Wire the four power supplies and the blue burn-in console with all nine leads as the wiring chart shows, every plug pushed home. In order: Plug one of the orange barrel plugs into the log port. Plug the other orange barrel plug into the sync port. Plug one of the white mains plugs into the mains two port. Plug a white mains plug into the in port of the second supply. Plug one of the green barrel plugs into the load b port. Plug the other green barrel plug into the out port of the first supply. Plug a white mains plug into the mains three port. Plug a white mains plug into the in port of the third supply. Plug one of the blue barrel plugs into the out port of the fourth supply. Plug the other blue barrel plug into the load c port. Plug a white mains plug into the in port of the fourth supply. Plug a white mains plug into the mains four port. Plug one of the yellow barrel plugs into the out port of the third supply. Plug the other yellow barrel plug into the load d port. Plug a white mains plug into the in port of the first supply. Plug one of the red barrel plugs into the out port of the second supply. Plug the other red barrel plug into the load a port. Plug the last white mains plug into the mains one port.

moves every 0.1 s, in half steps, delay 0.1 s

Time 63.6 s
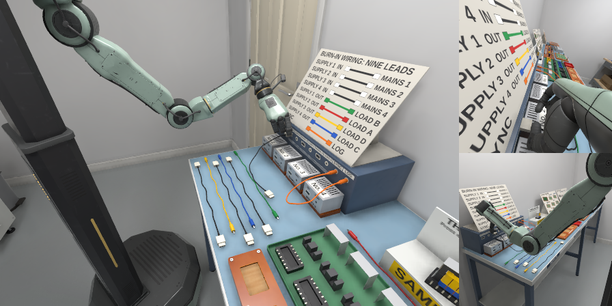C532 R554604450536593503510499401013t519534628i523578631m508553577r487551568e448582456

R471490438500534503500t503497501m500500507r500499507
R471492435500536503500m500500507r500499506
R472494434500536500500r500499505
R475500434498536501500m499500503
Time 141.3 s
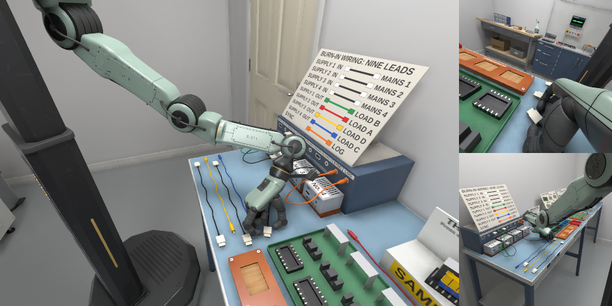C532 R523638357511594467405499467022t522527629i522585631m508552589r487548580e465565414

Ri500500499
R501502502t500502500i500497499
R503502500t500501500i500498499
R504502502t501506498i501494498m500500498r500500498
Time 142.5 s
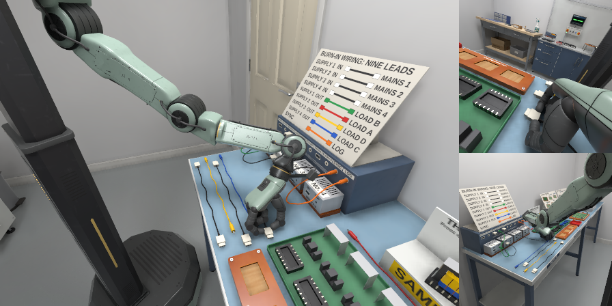C532 R524638358511594467405500467009t523536627i524576629m508553581r487549572e465565414

Rt500498501i500502501m500500502r500501501
Rm500500504r500500503
Rm500500505r500500504
Rt500502500i500497500m500500504r500499504
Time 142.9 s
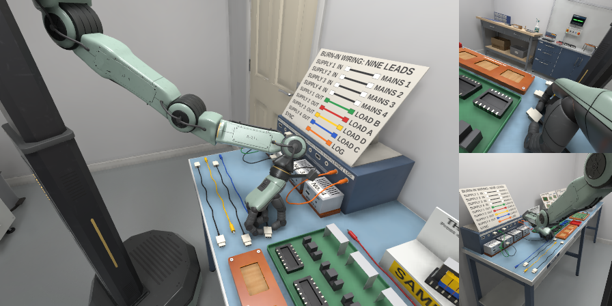C532 R524638358511594467405500467014t523533628i523579630m508553581r487550572e465565414

Rt500506499i501494499
Rt501511497i502490497m500500499r500501500
Rt501516494i502486494m500500497r500501497
Rt502519491i503482491m500500496
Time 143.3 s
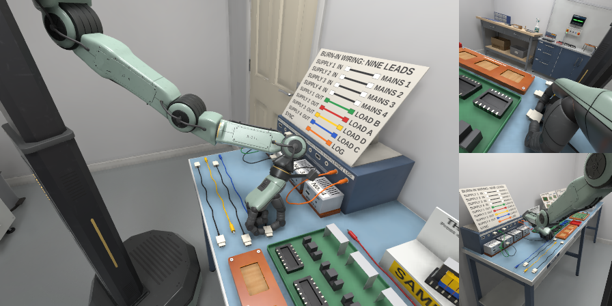C532 R524638358511594467405500467008t522537628i524575630m508553585r487549575e465565414

R501488502499498498500t503520491i504482490m500500496r500501497
R501470504499496498500t503515493i503485492m500500496r500501497
R503460513500488500500t502510495i500488494m500500497r500501497
R505456522500480500500t503508496i498489494m500500497r500501497
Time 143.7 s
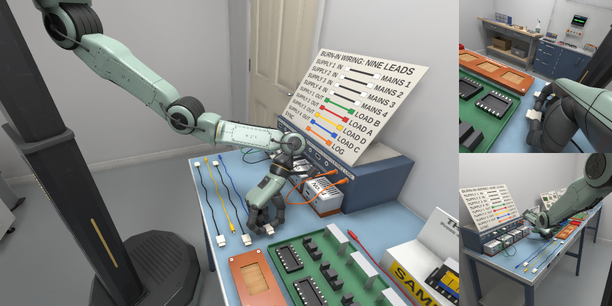C532 R524635358512594467406501466006t521539628i528575630m508553579r486550571e463568415

R508456530498472501500t503511495i501487494m500501498r500501497
R509456535498466501500t503515493i503486492m500501498
R508458538500464500500t502517492i503484491
R510458536499464498500t503519491i503482490
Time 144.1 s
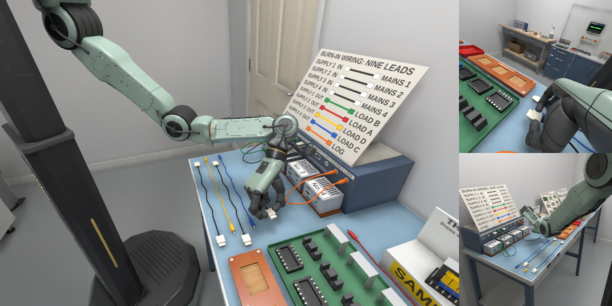C532 R526625365519594471415500447007t522538628i524575630m508554576r486552567e456577421

R511458538497464500500t503521490i503480489
R510460539498464501500
R511466541500464500500t503522489i500478487
R511472543500464500500t506522489
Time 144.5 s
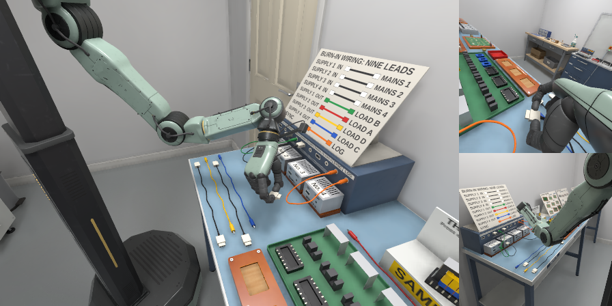C532 R529616373526594477433500426005t520539628i537572630m508554575r486552567e449584426

R509480548500464500500
R509486550500464500500t507519490i499480488
R510492552500464500500t507516492i500483490
R510496549500464500500t506514494i499485492
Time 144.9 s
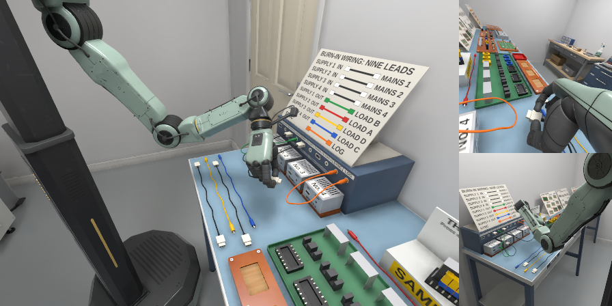C532 R531611384531594485456500410006t521539628i527575631m508554575r486552567e443589431

R512502548499464498500t504510496i499489494m500501499
R512510545499464498500t503511495
R514522544502464499500
R515530539502464499500m500500501
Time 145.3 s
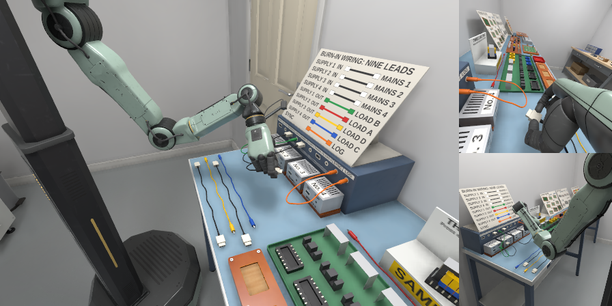C532 R534612395534594494483500401008t524538629i524575631m508555575r486552567e436593434

R514534538500464500500t502513494
R514534538500464500500t502515493i502486493
R516536534502466499500t502517492i503484491
R516538531502470499500t503520491i504482490
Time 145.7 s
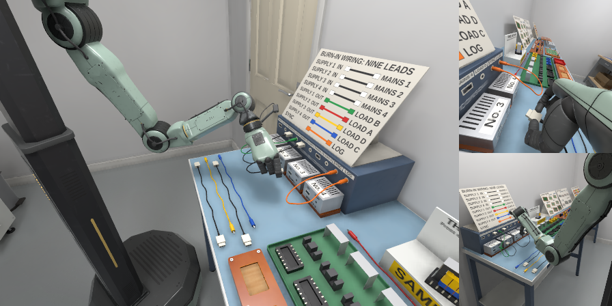C532 R537619405534594503511500401008t524538629i524575631m508555576r486552567e430596435

R516538525502478499500t503522489i504480488
R516540518502486499500t504523488i504478487
R511530509i501478486
hold
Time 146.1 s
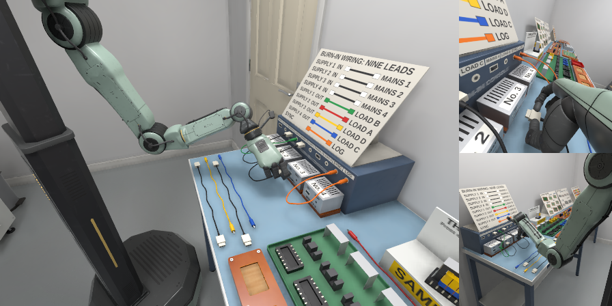C532 R541627411533594510528500404007t523539628i528575631m508555576r486552567e427598436

Ri503478487
Rt503518491i503482490m500500499
Rt503514494i502486493m500500498r500501499
Rt503510496i501489495
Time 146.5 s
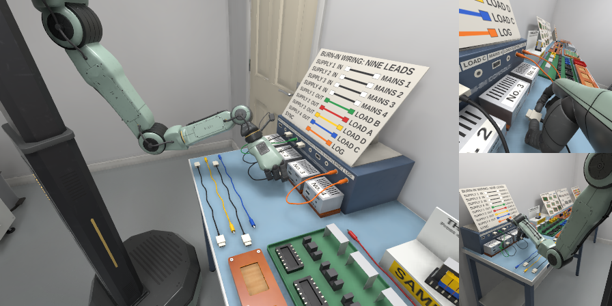C532 R541629411533594510529500404007t524539629i525575631m508555575r486552567e426598436

Rt502510496m500499500
R500500500m500500501r500500501
hold
R500506500500498500500
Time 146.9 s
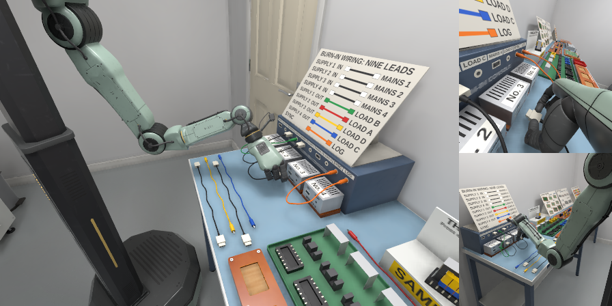C532 R541629411533594511529501404007t524538629i524575631m508554574r486553566e426598436

R501514502500494500500
R501524502499490498500
R501532502499488498500
R500532500500490500500t502512495i502488494m500500501r500499500
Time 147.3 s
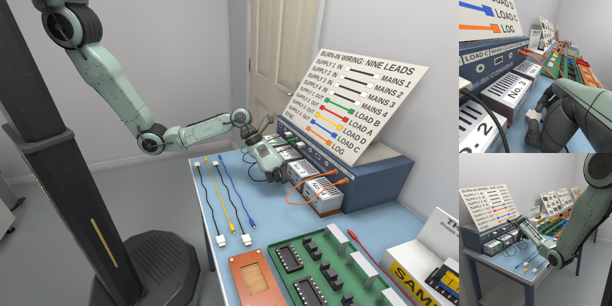C532 R542632411533594512533500406008t524538629i524575631m508555575r486553567e425598435

R500526500
R500518500t502510496i502490495
hold
hold
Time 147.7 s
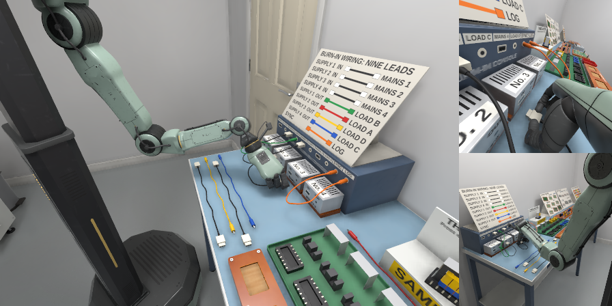C532 R542638411533594513537500407008t524538629i524575631m508555576r486552567e423599435

hold
Rt501508497i501492496
Rt500503499i500497499
Rt500499500i500501500
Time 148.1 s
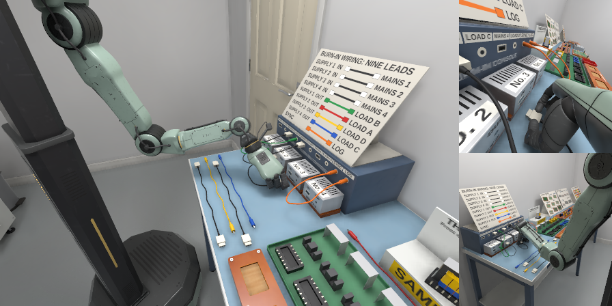C532 R542638411533594513537500407008t524538629i524575631m508555576r486552567e423599435

hold
Rt500499500
Rt500499500i500501500
Rt501497501i500503500
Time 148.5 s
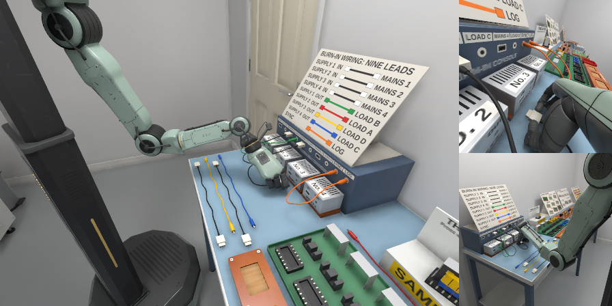C532 R542638411533594513537500407011t524536629i524577631m508555576r486552567e423599435

Rt500494500i499506499m500499504r500499504
Rt499495499i499504499m500498508r500499506
Rt498498499m500498509r500499506
Rm500499508r500499506
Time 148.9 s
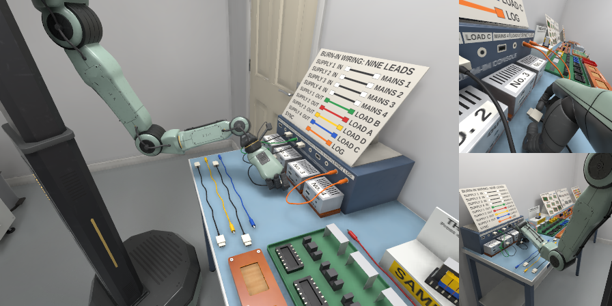C532 R542638411533594513537500407018t524531629i523582630m508553582r486550572e423599435

Rm500500505r500499506
Rm500500503r500498505
R497498500500504500500r500499503
R493498498500510500500
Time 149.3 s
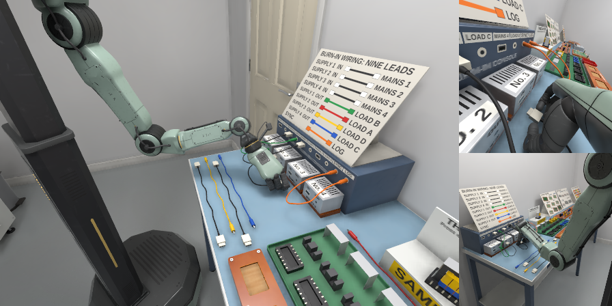C532 R542638411533594513537500407017t523531629i523582630m508552589r487548579e423599435

R493500498499512498500m500500501
R495502497499510498500
R497502500500506500500
hold
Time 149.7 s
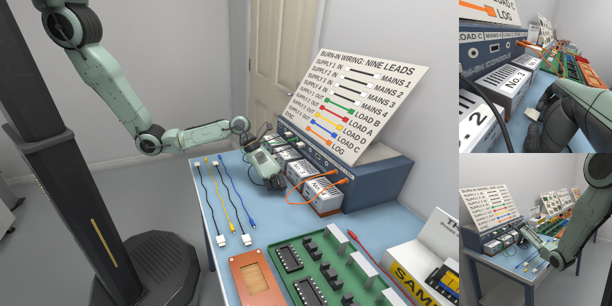C532 R541638411534593510529499404017t523531629i523582630m508552590r487548580e423599436

R500500500
hold
R500500500500502500500
R499500498501516502500
R500500497501528502500
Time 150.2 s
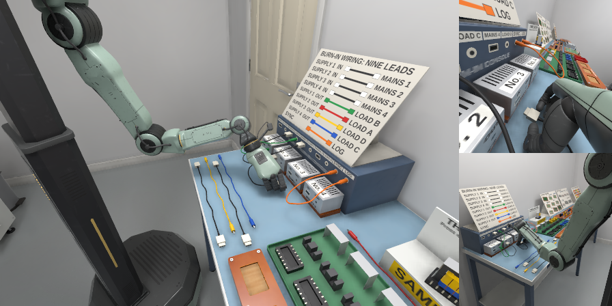C532 R540638410534593509526500404017t523531629i523582630m508552590r487548580e423599436

R502500499500520500500
hold
hold
hold
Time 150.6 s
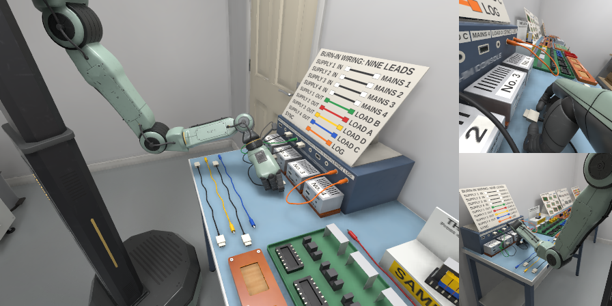C532 R541638410535593505515500401017t523531629i523582630m508552590r487548580e427598437

Rt499503500i500497500
R500500500t500505500i501495500
hold
Rt500503500i500495500
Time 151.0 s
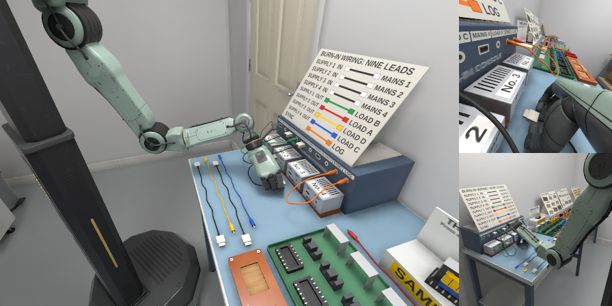C532 R541638410535593505515500401012t522534629i523578630m508552590r487548580e427598437

Ri500495500
Rt499500500i500500501
Rt500506497i501493497m500500498r500500499
Rt502515493i503485492m500500496r500500496
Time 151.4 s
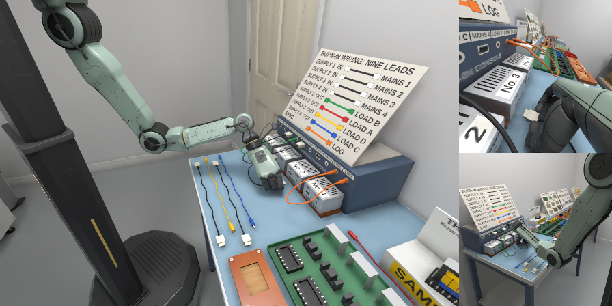C532 R541638410535593505515500401009t522536629i524575631m508552590r487548580e427598437

Rt503521489i504479487
Ri504480488m500500496r500500496
R500490500t503522489i503478487m500500496r500500497
R498474501501498502500m500500496r500500497
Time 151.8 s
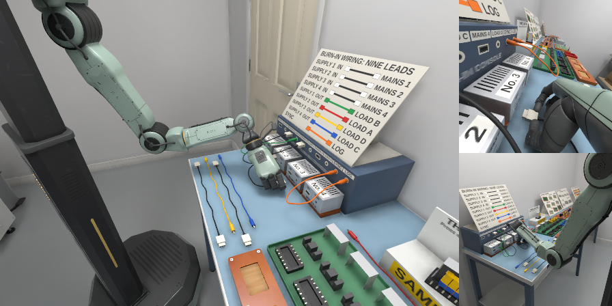C532 R541638410535594505515500401006t523538628i527574631m508552584r487549575e427598437

R497464500501492502500t503522489i502477487m500500496r500501497
R497462500500486500500m500500496r500501497
R498470501500484500500
R505482503500486500500i504477486m500501497r500501497
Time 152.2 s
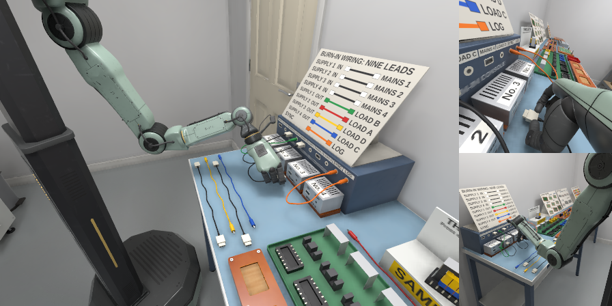C532 R540630410534594508522501403006t522538629i525574631m508552579r487550571e426598436

R511492504500490500500
R507496502
Rm500501499r500502499
hold
